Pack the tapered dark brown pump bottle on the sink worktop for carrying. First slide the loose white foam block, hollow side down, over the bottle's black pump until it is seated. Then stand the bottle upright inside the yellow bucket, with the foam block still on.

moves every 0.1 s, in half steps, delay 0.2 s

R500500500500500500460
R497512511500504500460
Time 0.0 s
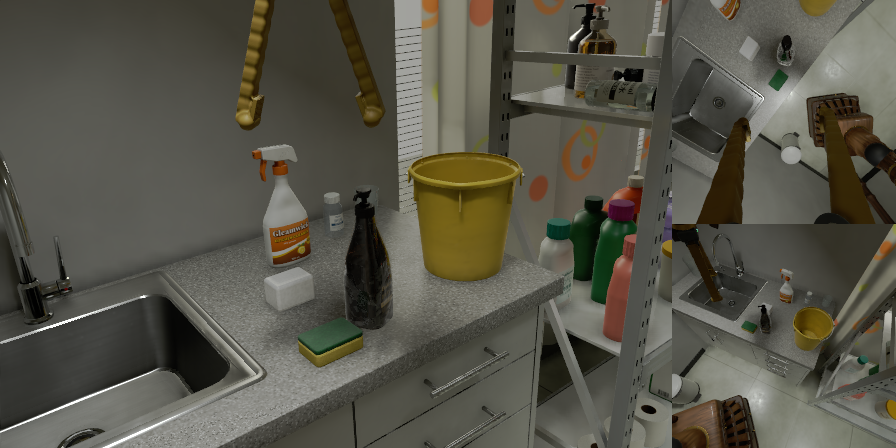C521 R492538437500600500598500482140

R492530528500508500460
R486550547500514500500
R482564561500520500460
R479574570500522500463
R480576572502524499500
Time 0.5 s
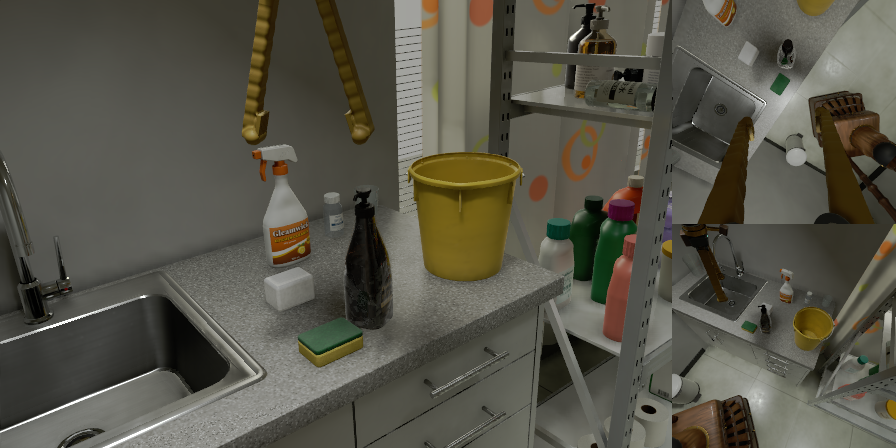C521 R490546445500600500597500474121

R480576572503524501500
R478576573503522501500
R480576572503522501500
R480576572503524501500
R480574572503524501500
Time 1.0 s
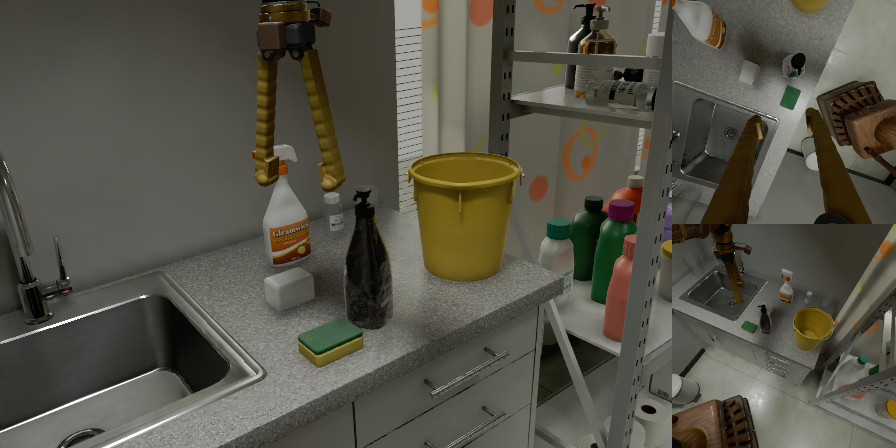C521 R485566464500600499589499454089

R480574572502522499500
R480576572502522499500
R479576570503524501500
R479578570503524501500
R480578568503522501500
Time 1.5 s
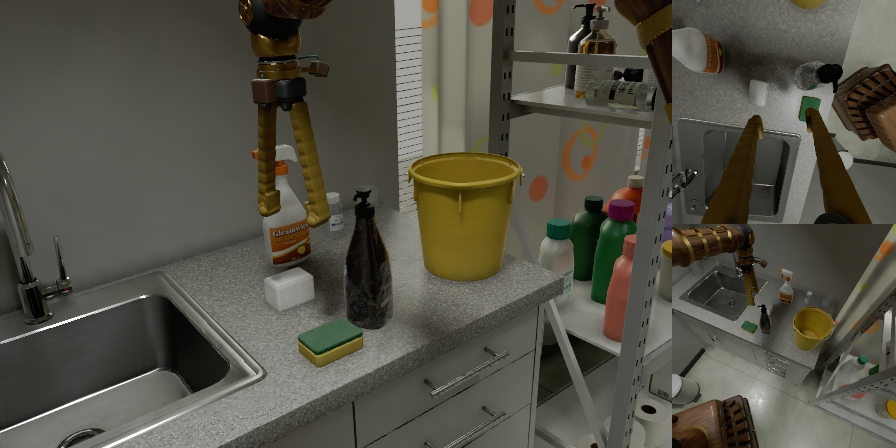C521 R479587484501600499577499436089

R480580566503522501500
R483582563503522501500
R484576554503520501500
R489560542503516501500
R494536525503510501500
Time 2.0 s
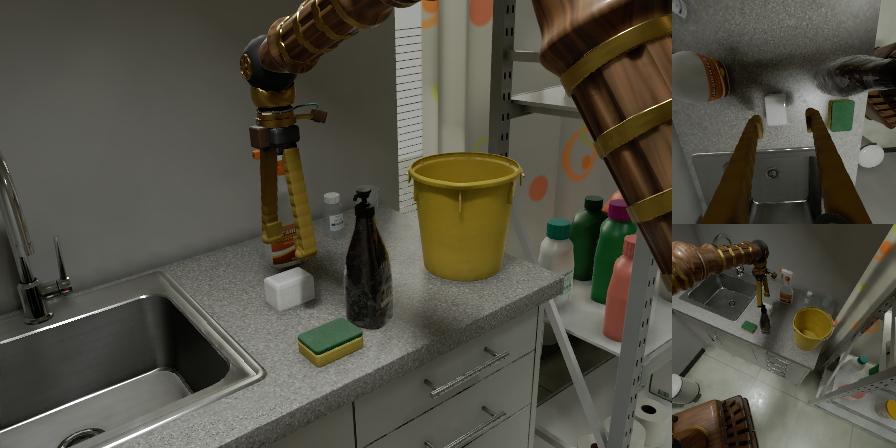C521 R474609501500600499561499421089

R497514511
hold
R499498498502500499500
hold
hold
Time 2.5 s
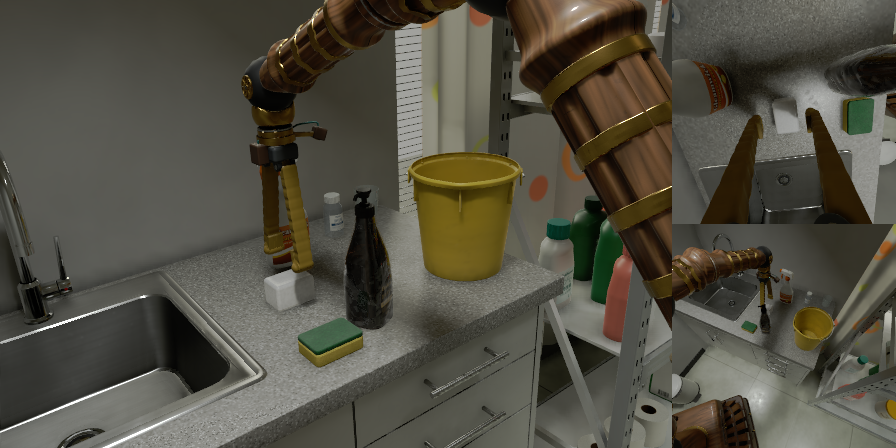C521 R473615506500600500556500417089

R502504499
R503526497
R504548492500502500500
R502558493
R501552497
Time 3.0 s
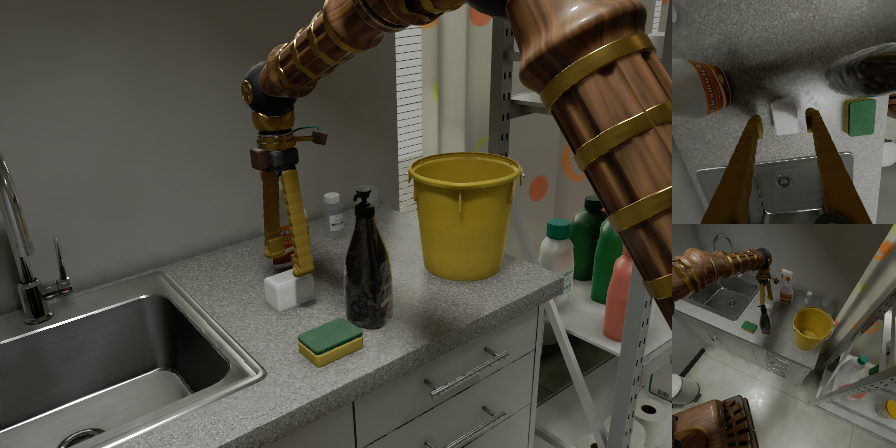C521 R473619505500600500556500417089

R502544499
R500532500500500500460
R499518498
R500506500
R500500500
